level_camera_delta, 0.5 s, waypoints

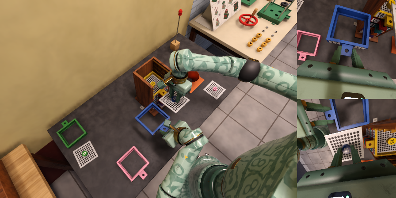R 114 634 345, 0 98 -17, -70 13 70, 26. L 71 719 219, -40 81 43, 72 -1 70, 31. Base. Camera 895, -1 88 47, 100 1 0

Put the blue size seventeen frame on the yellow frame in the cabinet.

R497493504500500500487 L590459554503500505485 B500500500
